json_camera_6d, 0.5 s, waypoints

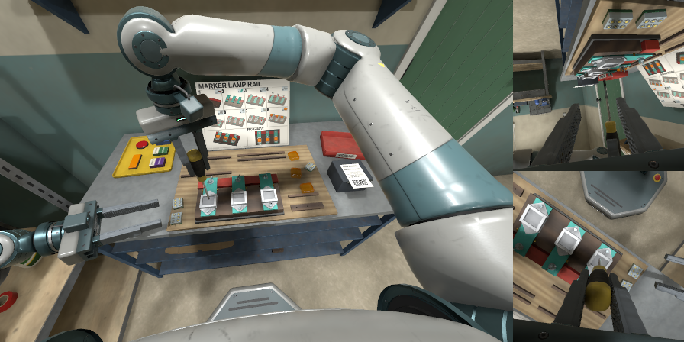R -148 -10 435, 0 66 76, -85 40 -35, 29. L -271 113 456, 86 -15 48, -45 -67 59, 54. Base. Camera 575, 0 -66 -75
{"right": {"position": [-0.148, -0.010, 0.435], "rotation": [0.533, 0.640, -0.553, -0.846, 0.401, -0.351], "gripper": 0.029}, "left": {"position": [-0.271, 0.113, 0.456], "rotation": [-0.233, 0.724, 0.649, -0.446, -0.673, 0.590], "gripper": 0.054}, "base": [0.000, 0.000, 0.000]}

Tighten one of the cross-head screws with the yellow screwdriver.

{"right": {"position": [-0.160, 0.025, 0.439], "rotation": [0.954, 0.227, -0.197, -0.300, 0.721, -0.624], "gripper": 0.020}, "left": {"position": [-0.271, 0.114, 0.456], "rotation": [-0.233, 0.724, 0.649, -0.446, -0.673, 0.590], "gripper": 0.054}, "base": [0.000, 0.000, 0.000]}
